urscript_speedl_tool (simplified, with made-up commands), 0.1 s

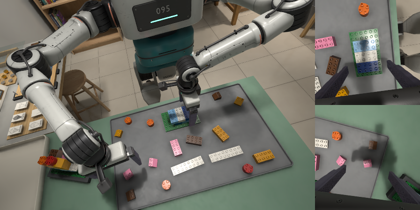R -221 589 115, -1 100 0, -94 0 -33, 128. L 34 632 352, -1 100 0, -23 0 97, 116. Base. Camera 1470, -13 84 52, 99 15 0

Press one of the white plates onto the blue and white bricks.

right: speedl(in_tool([0.000, 0.000, 0.000, 0.00, 0.00, 0.00]), a=5)
right: rq_move(0)
left: speedl(in_tool([-0.056, -0.135, -0.059, -0.04, -0.06, -1.11]), a=5)
left: rq_move(1)
set_base([0.000, 0.000, 0.00])
